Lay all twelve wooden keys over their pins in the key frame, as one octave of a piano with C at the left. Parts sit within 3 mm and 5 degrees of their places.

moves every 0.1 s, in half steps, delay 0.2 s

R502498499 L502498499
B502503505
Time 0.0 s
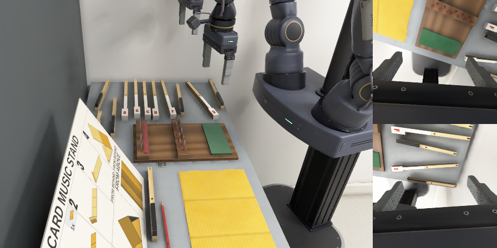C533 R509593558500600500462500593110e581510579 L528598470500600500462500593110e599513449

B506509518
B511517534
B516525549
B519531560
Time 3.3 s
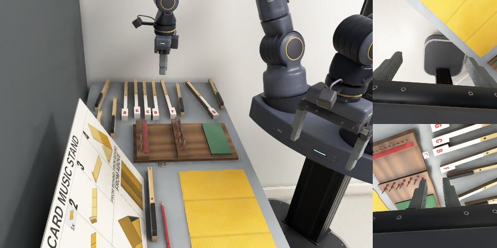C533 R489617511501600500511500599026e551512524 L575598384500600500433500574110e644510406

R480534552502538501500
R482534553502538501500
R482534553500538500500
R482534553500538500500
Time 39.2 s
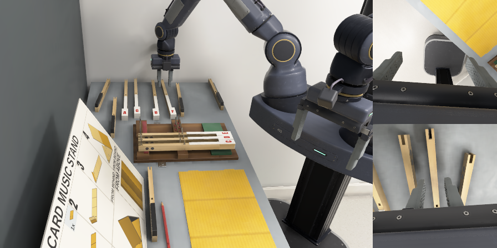C533 R490658566500600500598500519032e523536534 L575598384500600500433500574110e644510406

hold
R502498501500500500468
hold
R503498499
hold
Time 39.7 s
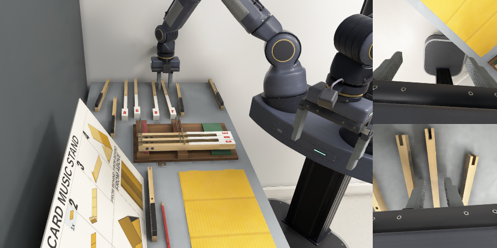C533 R490660566500600500598500519032e522537534 L575598384500600500433500574110e644510407

hold
hold
hold
hold
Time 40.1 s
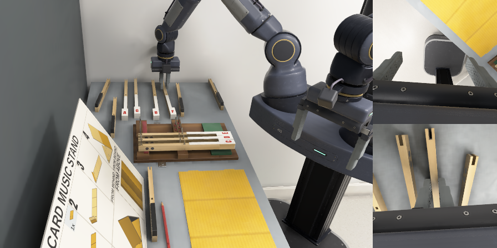C533 R490660566500600500598500518011e522537534 L575598384500600500433500574110e644510406

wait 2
R502474501
R501448498
R503432492500494500500
R503430485500484500500
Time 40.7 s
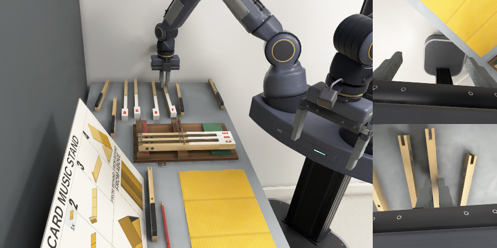C533 R489656566500600500598500519011e523536534 L575598384500600500433500574110e644510406

R504432472500474500500
R504436457500468500500
R505460441500466500500
R505484427500464500500
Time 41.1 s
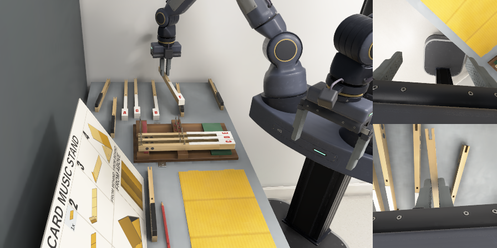C533 R490642562500600500594500533011e531526530 L575598384500600500433500574110e644510406

R505498417500464500500
R506498408498464499500
R507498406498464499500
R506498408497464501500
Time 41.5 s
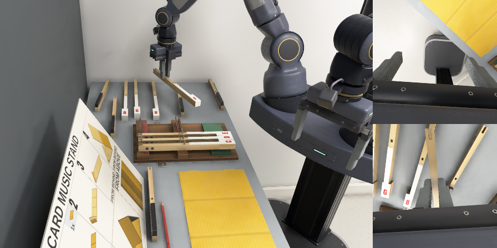C533 R490638545500600501582500557011e537520526 L575598384500600500433500574110e644510406

R506498408499466502500
R506498408500466500500
R507498406500464500500
R506498408498464499500
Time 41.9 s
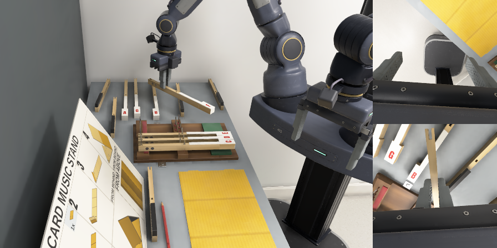C533 R491638524499600500563500577011e540518521 L575598384500600500433500574110e644510407

R507498406498464499500
R506498408500464500500
R506498408500464500500
R505498410500466500500
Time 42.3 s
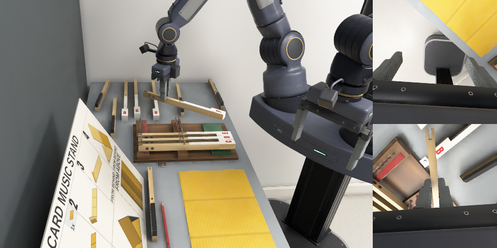C533 R492638504500600500540500592011e539518516 L575598384500600500433500574110e644510407

R507502413497464501500
R506506422497464501500
R503510437500466500500
R503512452500466500500
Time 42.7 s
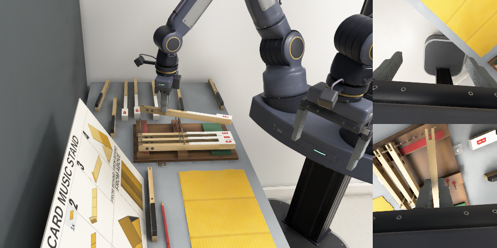C533 R493639482500600499510501600011e536519506 L575598384500600500433500574110e644510407

R504512469499472502500
R503510481499480502500
R504504491500490500500
R501500498
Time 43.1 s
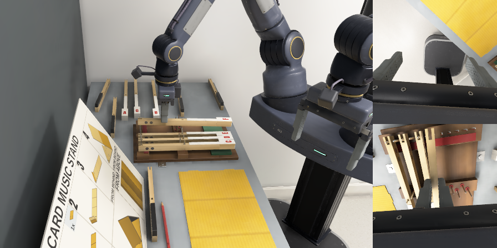C533 R493642475499600500490500600011e534521503 L575598384500600500433500574110e644510407

hold
R502498501
hold
R502500501
R502504501
R503508502
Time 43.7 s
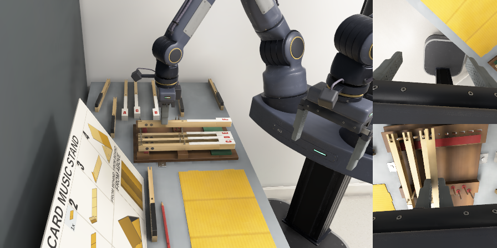C533 R493642474499600500488500599011e533522502 L575598384500600500433500574110e644510407

R503510502
R502512501
R502514501500498500500
R502516501501498503500
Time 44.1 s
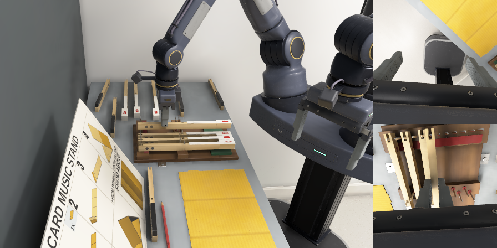C533 R493645474500600500488500599011e532523501 L575598384500600500433500574110e644510407

R502520501498500506500
R503520499497500508500
R503518499499500509510
R503510502499500504507
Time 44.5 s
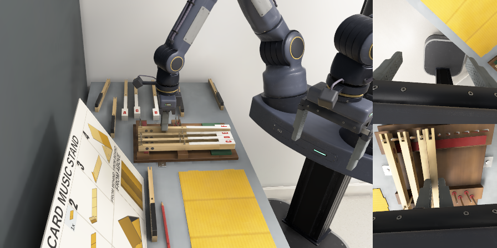C533 R493649474497600499487500599011e530524500 L575598384500600500433500574110e644510407

R502502501
hold
hold
hold
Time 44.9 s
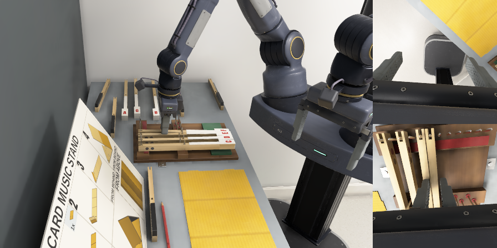C533 R493651474494600499487501599019e530525498 L575598384500600500433500574110e644510407

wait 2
R502468501
R502442501502502501512
R500452507500508500500
R497480515500516500500e506494516
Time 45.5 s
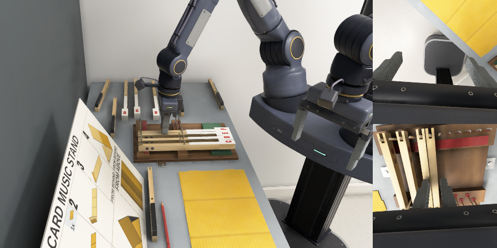C533 R493649474494600499487501599018e531524499 L575598384500600500433500574110e644510407

R491494528501526498500
R486498539501534498500
R480500556498538499500
R476498568498536499500
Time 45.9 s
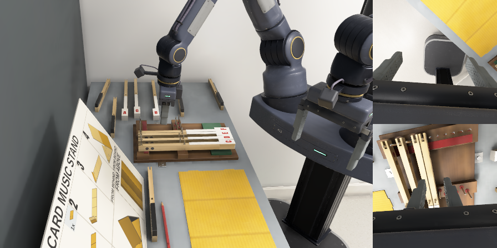C533 R492643477494600500499500600030e535521503 L575598384500600500433500574110e644510407

R472498578501536498500
R470498586501538498500
R469500587500538500500
R470500586500536500500
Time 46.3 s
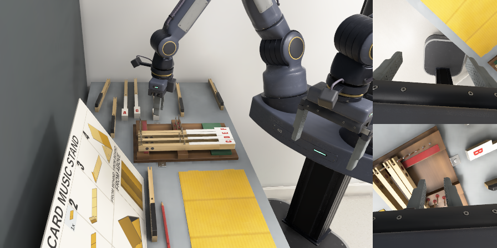C533 R487643491496600501527500596030e533521507 L575598384500600500433500574110e644510407

R470498586498536499500
R470498586498536499500
R471498584500536500500
R469498583500538500500
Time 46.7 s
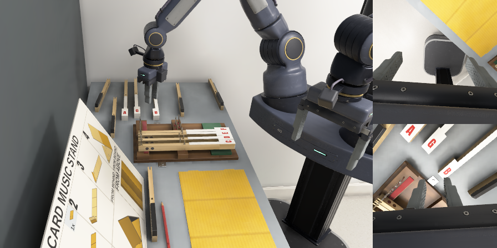C533 R480643510497600501553500585030e531523514 L575598384500600500433500574110e644510407

R468498584500538500500
R470498586500536500500
R471498584498536499500
R470498586498538499500
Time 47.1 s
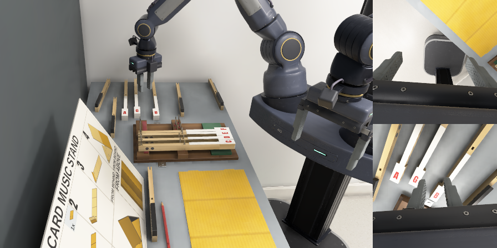C533 R471643532498600502577500564030e526529520 L575598384500600500433500574110e644510407

R471508579500538500500
R474516572500536500500
R479528558499536502500
R485538545499536502500
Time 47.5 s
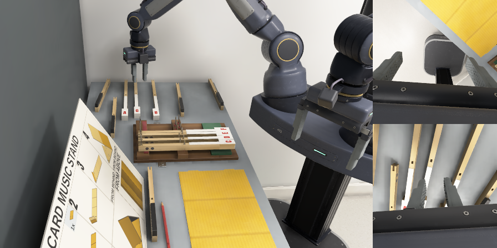C533 R465643547500600501591500542030e521534524 L575598384500600500433500574110e644510407

R492538531500528500500
R495530518500520500500
R500516507499512502500
hold
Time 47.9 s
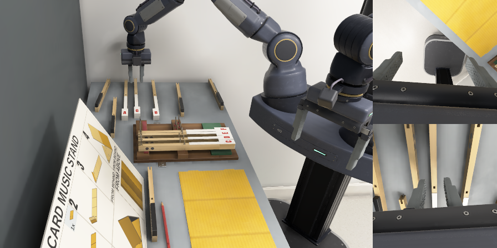C533 R461651558500600500598500518030e515544527 L575598384500600500433500574110e644510407

R503496499502500501500
hold
hold
R502516501
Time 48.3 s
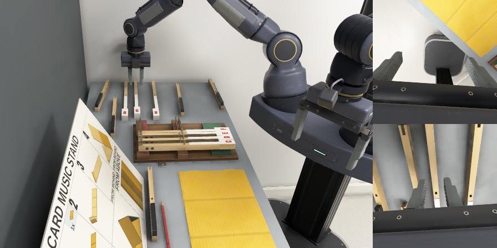C533 R461653559500600500599500513030e514545528 L575598384500600500433500574110e644510407

R502532501
R503538499
R503530499
R503518499
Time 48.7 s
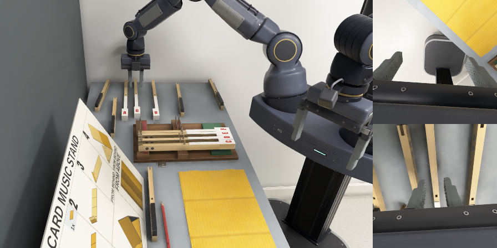C533 R461658559500600500599500513030e512549528 L575598384500600500433500574110e644510407

hold
hold
R503498499500500500470
hold
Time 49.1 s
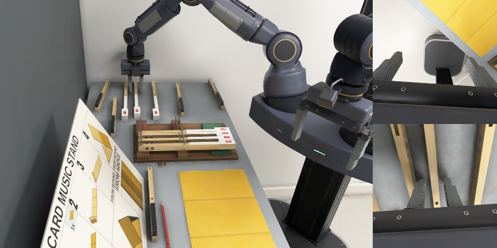C533 R461662559500600500599500513030e511551528 L575598384500600500433500574110e644510407

hold
hold
hold
hold
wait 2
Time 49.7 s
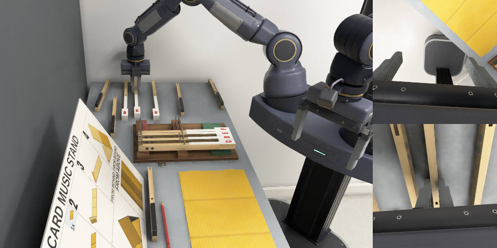C533 R461662559500600500599500513011e511551528 L575598384500600500433500574110e644510407

R503472499
R503446499500498500500
R506432494500492500500
R508430488500484500500
R514428476500474500500
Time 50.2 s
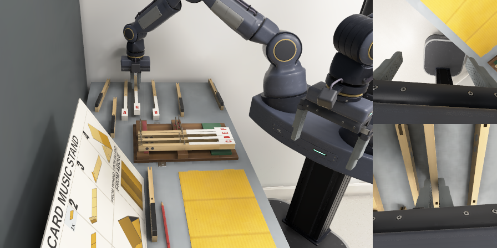C533 R461655559500600501599500515011e514545528 L575598384500600500433500574110e644510407

R520434463500466500500
R526458450500462500500
R531486439498464499500
R535498429498464499500
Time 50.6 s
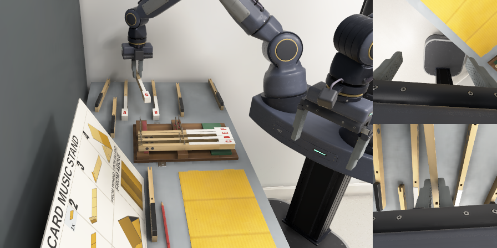C533 R463642554499600501595500532011e520536526 L575598384500600500433500574110e644510407

R539498423500462500500
R540496421500462500500
R540496421500462500500
R540498421498464499500
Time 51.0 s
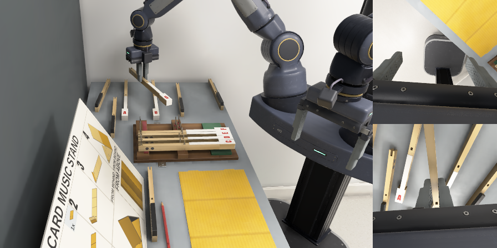C533 R470640539500600500582500557011e526528522 L575598384500600500433500574110e644510407

R539498423498464499500
R540498421500462500500
R539498423500464500500
R540498421500464500500
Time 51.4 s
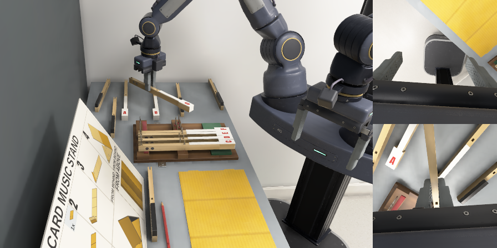C533 R479640521500600500563500578011e532523518 L575598384500600500433500574110e644510407

R539498423500464500500
R539498423498462499500
R540498426498462499500
R538500429500464500500
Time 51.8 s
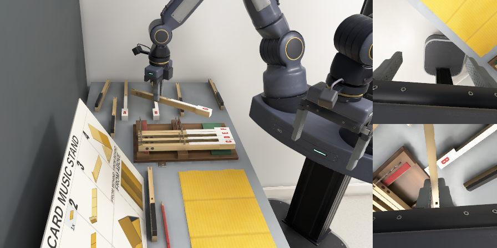C533 R488640502499600500535500594011e536520513 L575598384500600500433500574110e644510407

R535504432500464500500
R528510447500464500500
R519514460498464499500
R516514472498470499500
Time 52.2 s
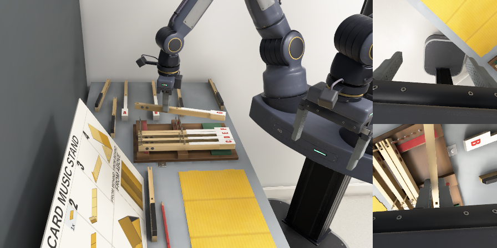C533 R495641488500600500511500599011e537519509 L575598384500600500433500574110e644510407

R510510485500480500500
R506504494500490500500
hold
hold
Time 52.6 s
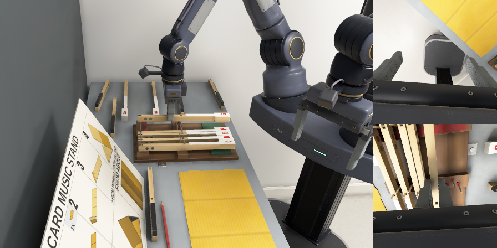C533 R498644481500600500488500599011e535520506 L575598384500600500433500574110e644510407

R503502499
R503506499
R502508501
R502508501
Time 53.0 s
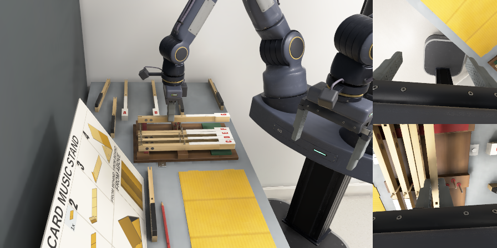C533 R498644481500600499487501599011e534521506 L575598384500600500433500574110e644510407

R500510500
R502514501
R502522501
R503526499
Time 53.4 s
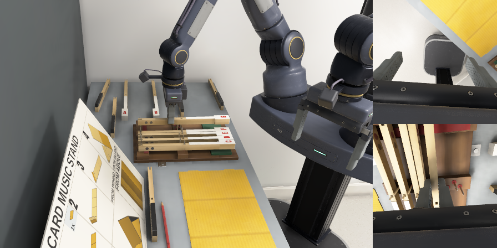C533 R498647481500600499487501599011e533522505 L575598384500600500433500574110e644510407

R503526499
R502522501502500501510
R502514501502500501507
R500502500499500502500
